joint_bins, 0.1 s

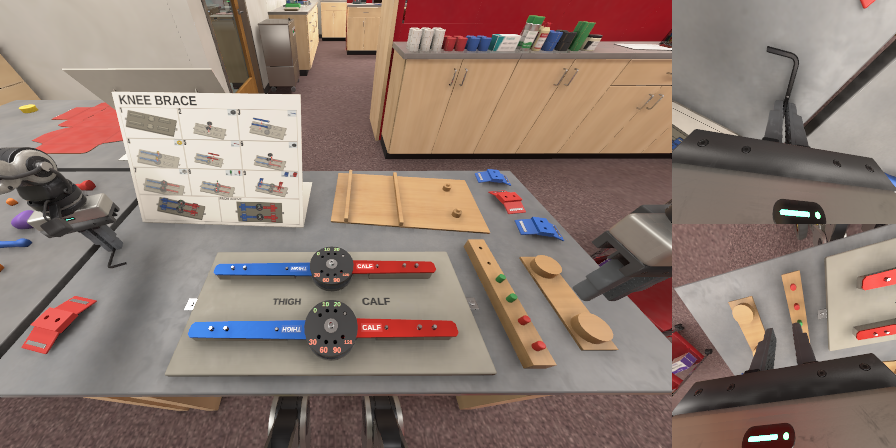R joints 88 98 -75 138 -80 98 -139, 258 -350 151, 0 0 -100, 0 100 0, 24. L joints 92 70 -111 70 -82 72 -159, 442 523 12, 0 0 -100, -39 92 0, 6. Torso joints 335. Base. Head 0 47. Camera 119 0 427, 68 0 -73, 0 -100 0

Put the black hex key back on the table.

128 128 128 128 128 128 128 57 128 128 128 128 128 128 128 43 128 128 128 128 128 128
